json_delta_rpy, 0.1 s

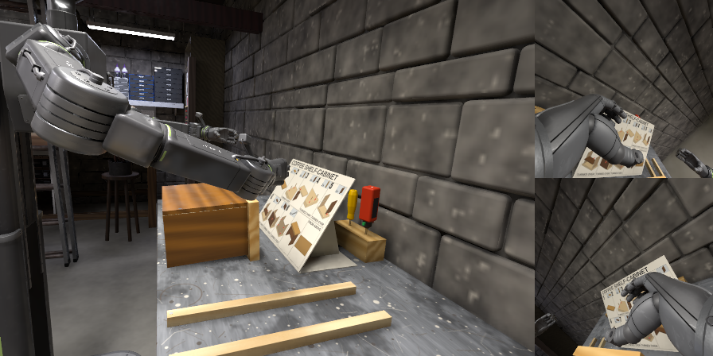R 542 -228 295, -1 99 -12, 100 1 6, 55, tips 12 6 104, 18 73 105, 3 73 106, -11 74 102, -23 75 92. L 534 227 346, 2 -99 -12, -100 -1 -6, 55, tips 13 -6 105, 18 -73 105, 4 -73 105, -10 -73 102, -23 -76 92. Base. Camera 285 -950 406, 34 92 -19, 94 -33 5

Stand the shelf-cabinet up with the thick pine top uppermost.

{"right": {"position": {"x": -0.2, "y": 0.6, "z": -12.9}}, "left": {"position": {"x": -0.1, "y": -0.1, "z": -12.9}, "grip": 0.67}}
